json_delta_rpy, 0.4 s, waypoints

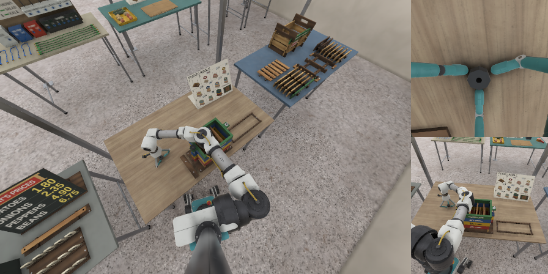R 504 234 -16, 0 0 -100, 97 -26 0, 41, tips 0 -27 168, 24 13 167, -23 13 167. Base. Camera 98 -17 1053, 42 -11 -90, -26 -97 0

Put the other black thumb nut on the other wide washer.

{"arm": {"position": {"x": -0.1, "y": -0.4, "z": 0.0}, "rotation": {"roll": 0.1, "pitch": -0.2, "yaw": -0.1}, "grip": 0.17, "thumb": {"thumb_x": 0.0, "thumb_y": 5.0, "thumb_z": 0.0}, "index": {"index_x": -5.0, "index_y": -2.0, "index_z": 0.0}, "middle": {"middle_x": 4.0, "middle_y": -2.0, "middle_z": 0.0}}, "base": {"forward": 0.1, "left": 0.0, "turn_left": 0.0}}
